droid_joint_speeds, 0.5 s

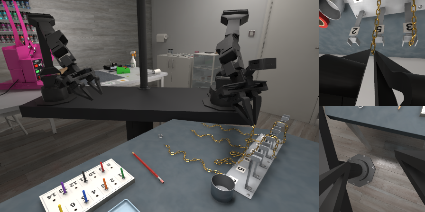R joints 44 6 108 33 42 122, 336 -100 962, 7 57 -82, 99 -15 -2, 66. L joints 16 6 110 -40 39 65, 527 423 964, 58 25 -77, -40 92 0, 6. Camera 974 209 1180, -92 -8 -37, -9 100 0

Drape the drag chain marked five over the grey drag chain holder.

[0.00, 0.00, 0.00, 0.00, 0.00, 0.00, 0.00, 0.00, 0.01, -0.01, 0.01, 0.00, -0.01, 1.00]
